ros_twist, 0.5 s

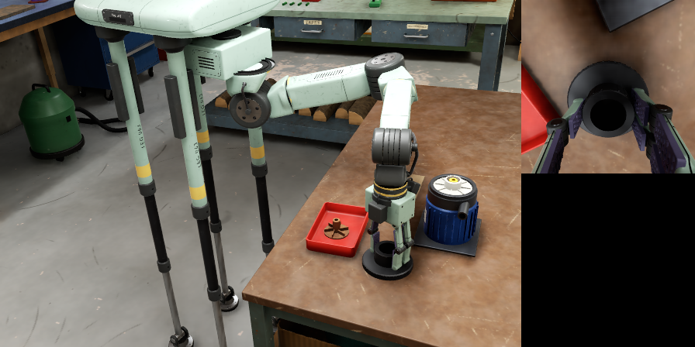R 726 -202 35, 0 0 -100, 98 -21 0, 54. Base. Camera 1107 -1028 752, -56 66 -50, 79 61 -8

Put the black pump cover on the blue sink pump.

twist: {linear: {x: 0.001, y: 0.001, z: 0.030}, angular: {x: 0.00, y: 0.00, z: 0.03}}
gripper: {position: 0.044}
cmd_vel: {linear: {x: 0.000, y: 0.000}, angular: {z: 0.000}}
